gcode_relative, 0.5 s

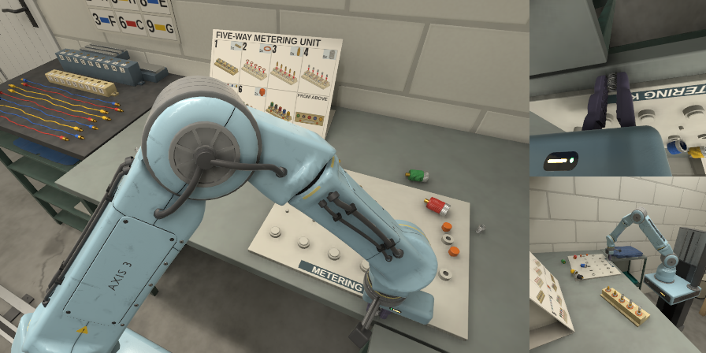R 395 -379 17, 0 -2 -100, 1 100 -1, 12. Base. Camera 118 -313 599, 63 33 -70, 42 -91 -5

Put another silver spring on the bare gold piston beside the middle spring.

G91 G1 X2.1 Y4.9 Z37.0 A0.0 B0.0 C0.0 S10.3
